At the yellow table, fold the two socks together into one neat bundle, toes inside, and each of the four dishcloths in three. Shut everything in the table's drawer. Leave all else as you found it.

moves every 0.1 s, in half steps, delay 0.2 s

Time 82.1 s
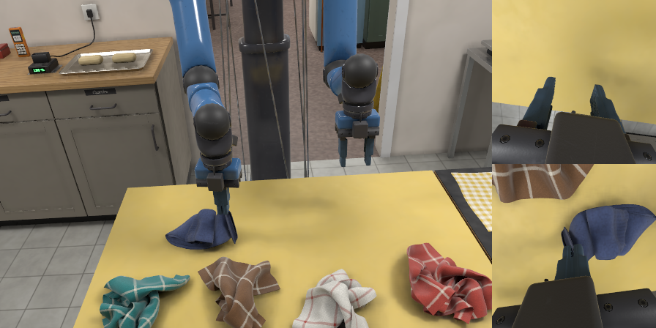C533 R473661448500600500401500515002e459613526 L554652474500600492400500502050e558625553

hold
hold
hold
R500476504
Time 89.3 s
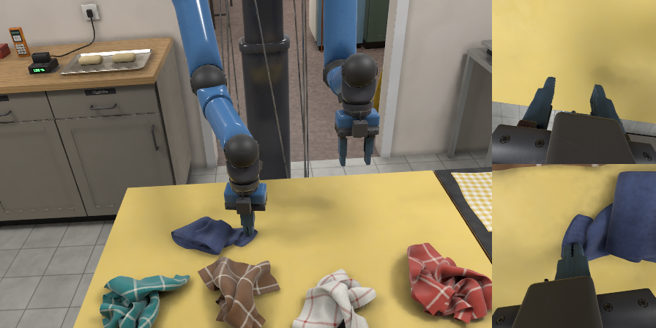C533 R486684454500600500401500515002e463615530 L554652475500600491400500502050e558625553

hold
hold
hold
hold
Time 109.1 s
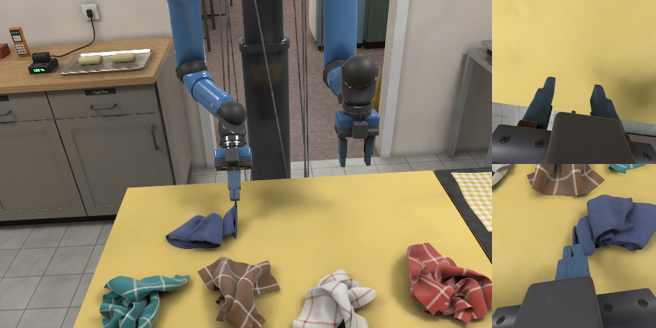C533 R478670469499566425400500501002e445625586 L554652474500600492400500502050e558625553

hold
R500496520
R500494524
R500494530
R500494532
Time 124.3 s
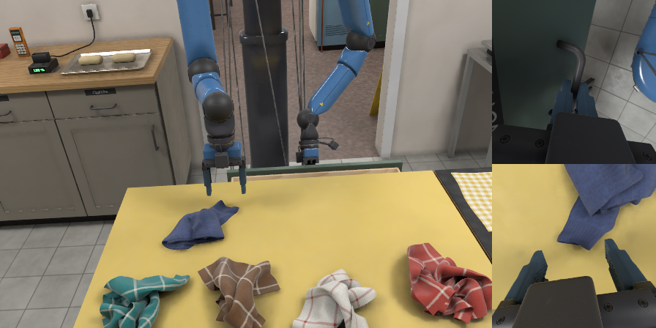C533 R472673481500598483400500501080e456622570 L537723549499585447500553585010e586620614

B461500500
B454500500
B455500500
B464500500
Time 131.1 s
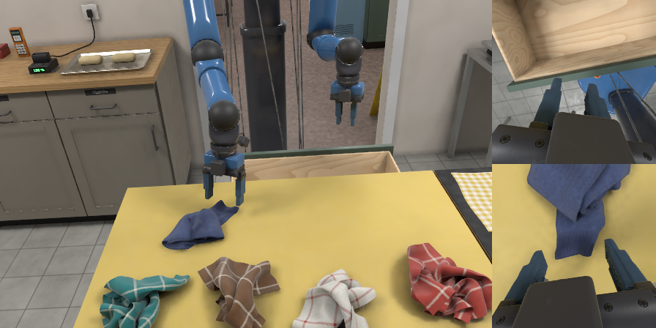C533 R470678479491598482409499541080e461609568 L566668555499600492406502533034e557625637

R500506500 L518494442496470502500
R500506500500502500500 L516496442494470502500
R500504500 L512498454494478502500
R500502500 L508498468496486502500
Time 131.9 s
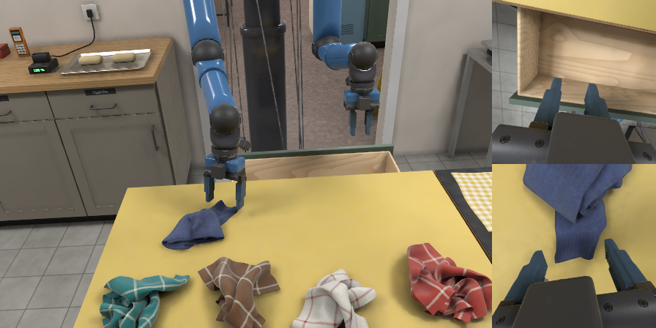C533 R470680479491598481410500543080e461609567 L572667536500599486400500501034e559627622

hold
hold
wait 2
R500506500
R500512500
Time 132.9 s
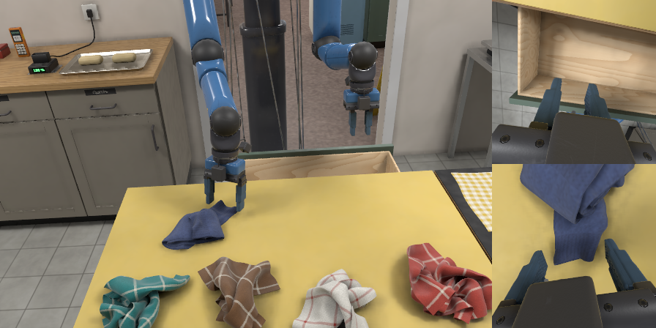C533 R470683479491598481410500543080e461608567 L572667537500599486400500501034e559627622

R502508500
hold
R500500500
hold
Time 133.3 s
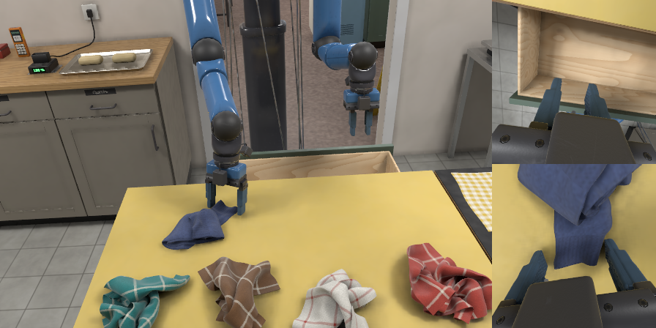C533 R471685479491598481410500543080e462607565 L572667537500599486400500501034e559627622

R500500500500500498492
hold
R500498500500500500500
hold
hold
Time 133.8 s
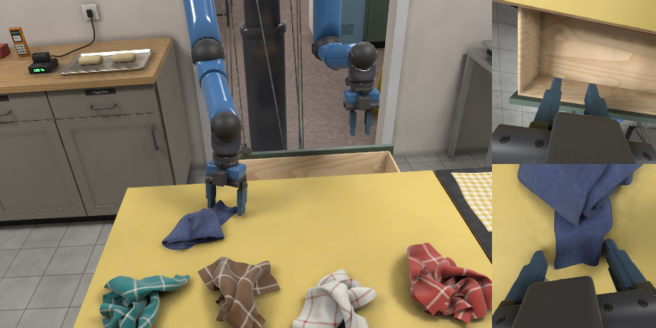C533 R471685478491598481410500543072e461607565 L572667537500599486400500501034e559627622

R500500500500500500492
hold
hold
R500500502500500500490
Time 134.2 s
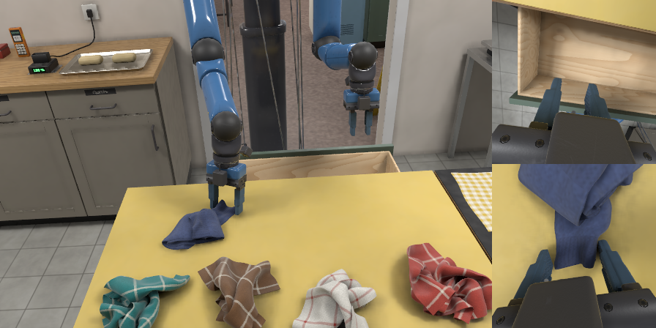C533 R471685478491598481410500543064e461607565 L572667537500599486400500501034e559627622

R500500502500500500490
hold
hold
R500498500500500500490
R500498500500500500490
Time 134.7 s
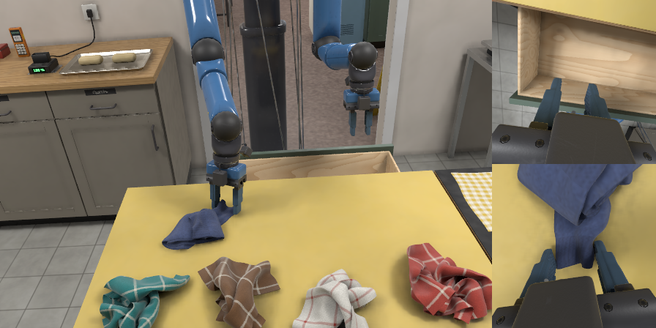C533 R471685479491598481410500543054e461607566 L572667537500599486400500501034e559627622

R500500500500500500503
hold
hold
R500498500500500500493
hold
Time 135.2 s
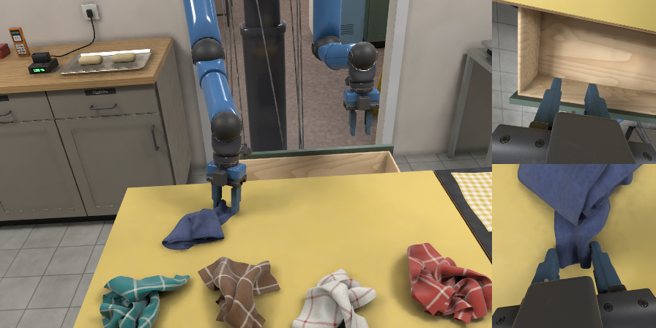C533 R471685479491598481410500543044e461607565 L572667537500599486400500501034e559627622

R500500500500500500490
R500500500500500500490
hold
hold
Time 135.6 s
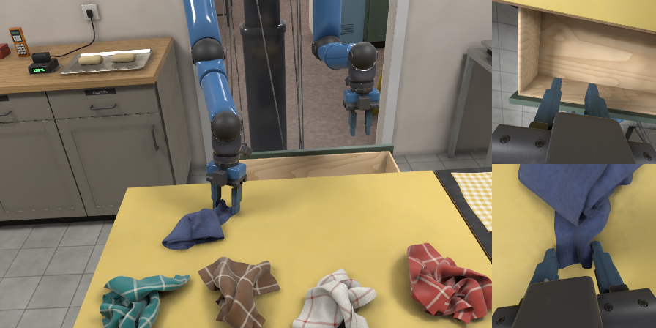C533 R471685479491598481410500543037e462607565 L572667537500599486400500501034e559627622

R500500500500500500491
hold
R500498502500500500503
hold
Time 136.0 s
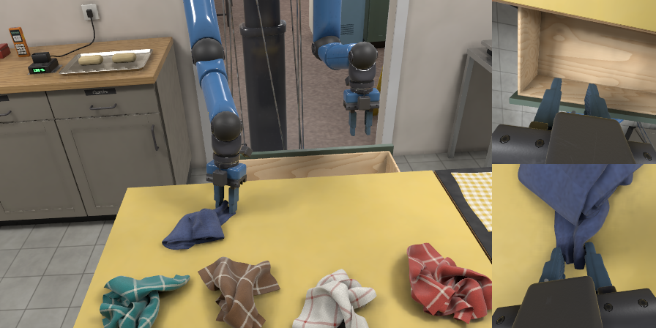C533 R471685478491598481410500543028e462607565 L572667537500599486400500501034e559627622

R500500500
R498500500500500500493
hold
R500500500500500500490
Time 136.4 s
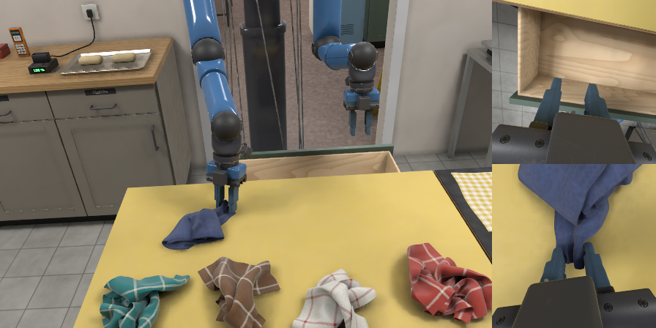C533 R471685479491598481410500543028e462607565 L572667537500599486400500501034e559627622

R500500500500500500490
hold
hold
R500500502500500500492
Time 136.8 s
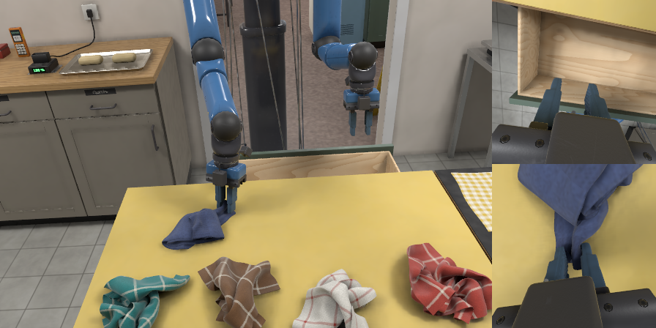C533 R471685478491598481410500543022e461607565 L572667537500599486400500501034e559627622

hold
R500500500
hold
R500500500500500500496
R500498500
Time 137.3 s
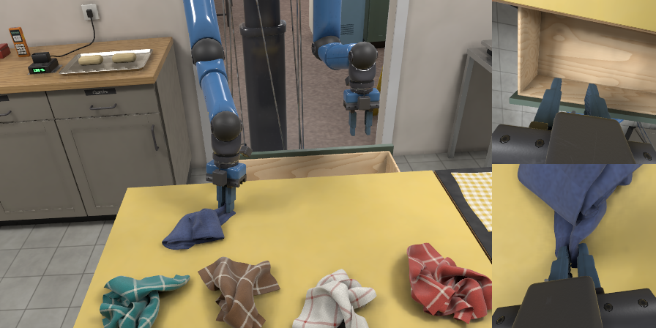C533 R471685479491598481410500543014e461607565 L572667537500599486400500501034e559627622

R498496502500500500496
R498496502
hold
R496498502
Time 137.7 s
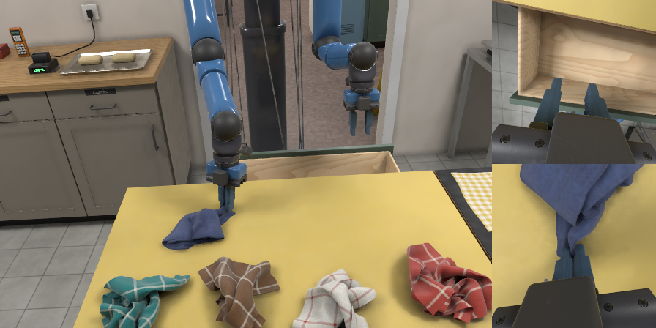C533 R471685478492598481410501543006e461607566 L572667537500599486400500501034e559627622

hold
R496498502500500502490
hold
hold
hold
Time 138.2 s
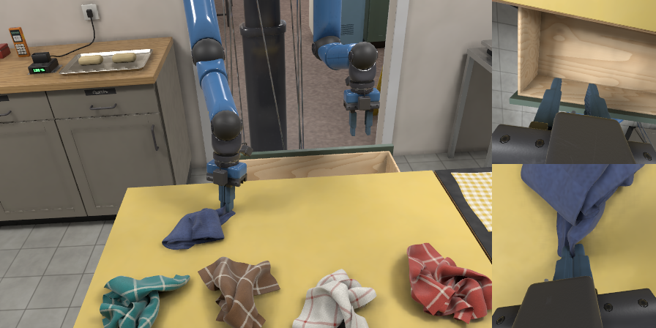C533 R471685478492598481410501543005e462607566 L572667537500599486400500501034e559627622

R498496504498496502500
R500492506492490504500
R502490510488486506500
R504488512484482506500
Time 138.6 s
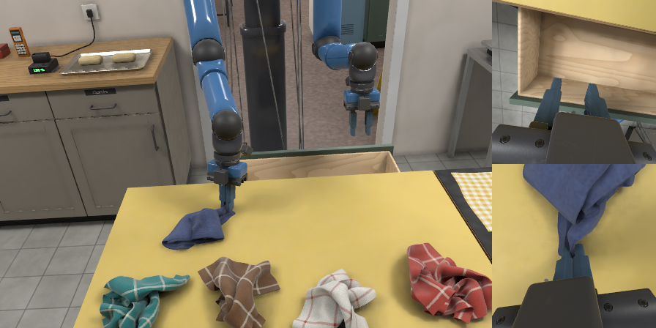C533 R472684478491597478408501540005e461609568 L572667536500599486400500501034e559627622

R504488512484482506500
R506488514484482506500
R506488516484482504500
R502488516486484504500
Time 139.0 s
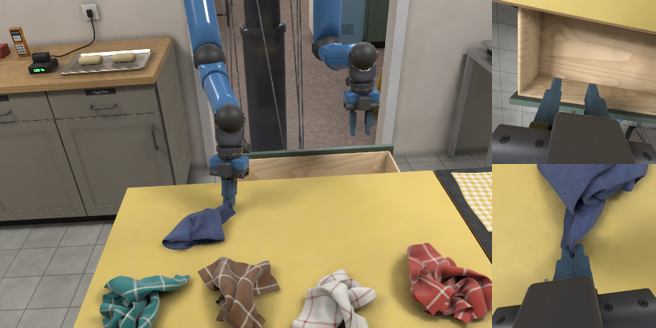C533 R474682480492593465404502527005e461616578 L572667536500599486400500501034e559627622

R502488518486484506500
R502488522486484506500
R502486524486484504500
R502486528486486504500
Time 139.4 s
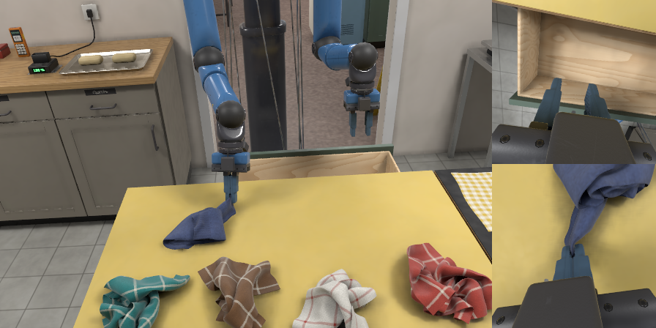C533 R475681482494589454401502516005e460619585 L572667536500599486400500501034e559627622

R502484530488486504500
R502484532488488502500
R502484530492490502500
R504484528494492502500
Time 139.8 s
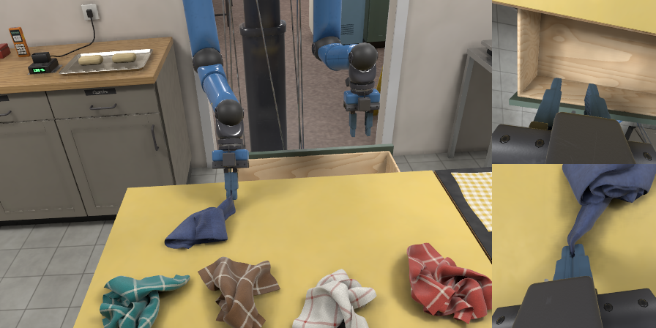C533 R475681484498582443400501505005e457623596 L571667536500599486400500501034e559627622

hold
hold
hold
R504486522
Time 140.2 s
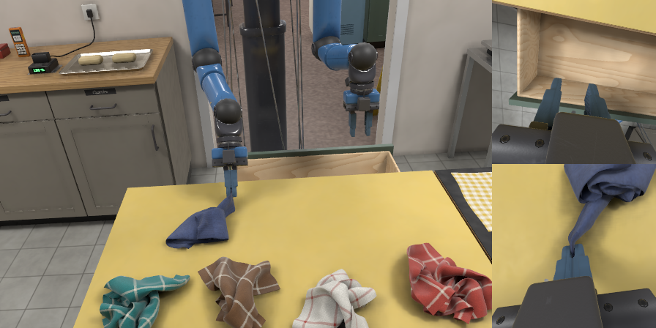C533 R475681486499581441400500502004e457624599 L571667536500599486400500502034e559627622

R504486526
R504484530
R504484534
R504484536
R504488534
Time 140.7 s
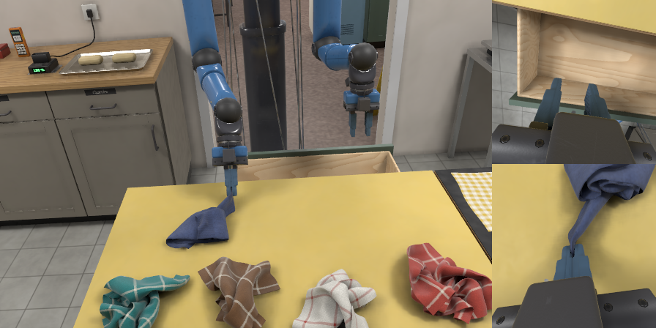C533 R475680488499581441400500502004e456624601 L571667536500599486400500501034e559627622

R506494528
R508496528
R508492528
R508490528
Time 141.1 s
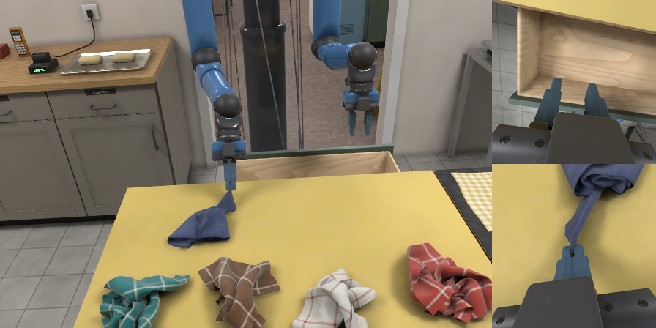C533 R474679492498580441400500502003e455625605 L571667536500599486400501502034e559627622

R508490526
hold
hold
hold
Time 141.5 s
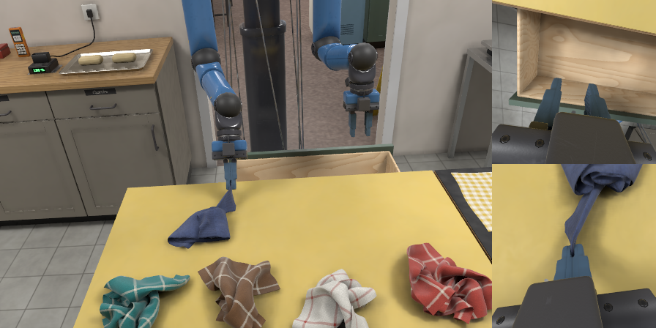C533 R474679493498580441400499502003e455625606 L571667536500599486400500501034e559627622

R508492526
R508492532
R508492536
R508492540
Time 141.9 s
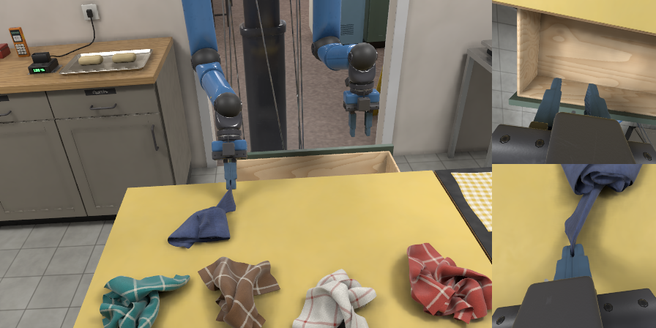C533 R474679493498580441400499502003e455625607 L571667536500599486400501501034e559627622

R508492542
R508490542
R508490544
R508492548
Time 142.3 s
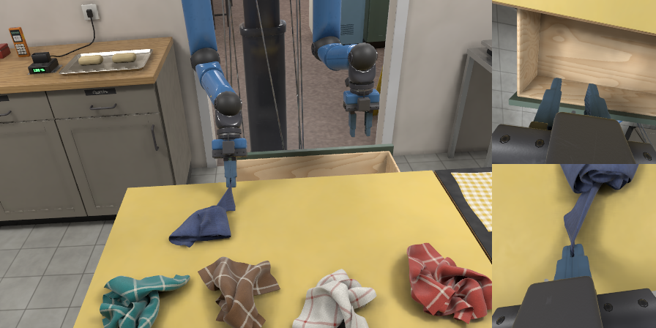C533 R474679495498580440400500502003e454626609 L571667536500599486400501501034e559627622

R508490546
R508490542
hold
hold
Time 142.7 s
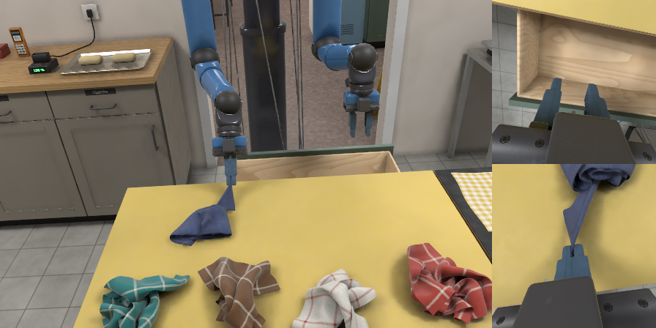C533 R474679498498580440400500502003e454626612 L571667535500599487400500501034e559627622

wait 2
R510486532502498498500
R510482530
R510480526500498500500
R510476522496498500500
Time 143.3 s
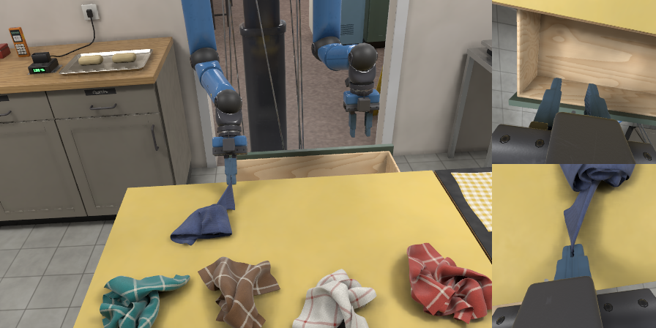C533 R475679498499579439400500502003e454626612 L571667536500599487400501501034e559627622

R510474520494498500500
R510474520494498500500
R512472518494498498500
R512470516494498498500
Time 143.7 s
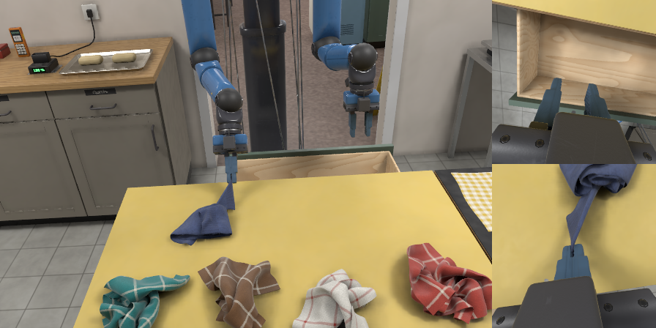C533 R475676497498577436400499502003e454626612 L571667536500599487400501501034e559627622

R510468514494496500500
R510468514492496500500
R510470516
R510472518494498500500
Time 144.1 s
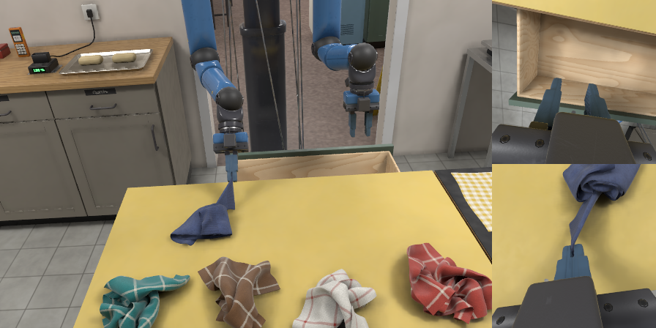C533 R475674495498575433400500502003e454626612 L571667536500599487400501501034e559627622

R510474518
hold
hold
hold
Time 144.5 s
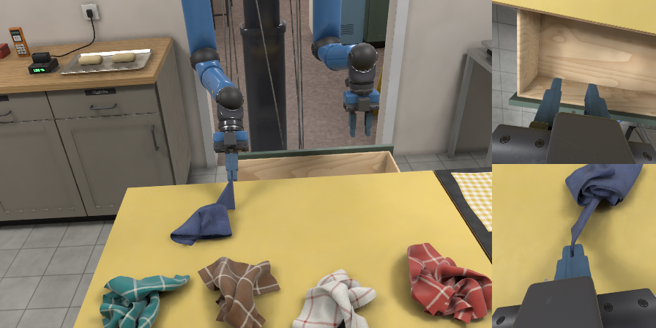C533 R476673494498573431400499502003e454626612 L571667536500599487400501501034e559627622

R510478526
R510476530
R510474532
R512474534
R512474536
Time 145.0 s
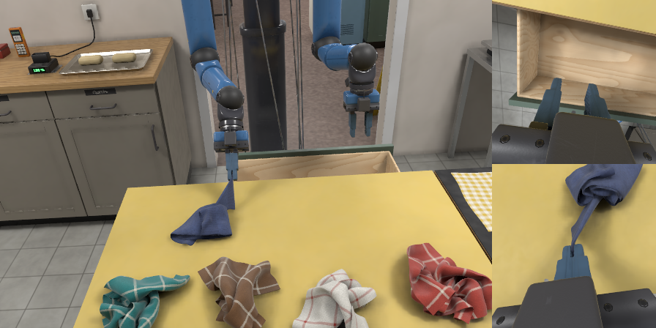C533 R476673495498573431400499502003e454626613 L571667536500599487400501501034e559627622

R512472536498498498500
hold
hold
hold
